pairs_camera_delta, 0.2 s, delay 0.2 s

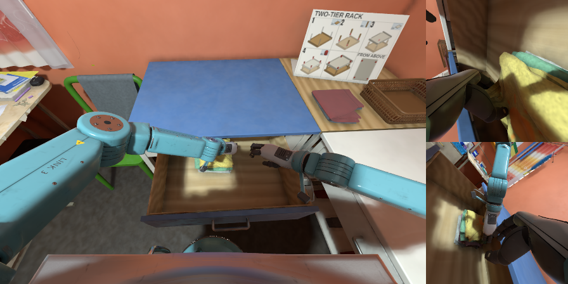R 167 60 554, -15 23 96, -79 -61 2, 36, tips 15 21 124, 21 72 126, 4 73 126. L 48 17 716, -19 -15 97, -97 -8 -21, 29, tips 15 -25 124, 21 -69 125, 4 -69 125. Base. Head 0 55. Camera 1291, 0 -57 -82

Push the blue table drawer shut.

R: position x=+0 y=+0 z=+0 grip=-1 thumb thumb_x=+0 thumb_y=+0 thumb_z=+0 index index_x=+0 index_y=+0 index_z=+0 middle middle_x=+0 middle_y=+0 middle_z=+0 | L: position x=+22 y=-2 z=-3 rotation rx=-0.3 ry=+1.0 rz=+0.2 grip=+1 thumb thumb_x=+0 thumb_y=+0 thumb_z=+0 index index_x=+0 index_y=-1 index_z=+0 middle middle_x=+0 middle_y=+0 middle_z=+0 | base forward=+0 left=+0 turn_left=+0.0
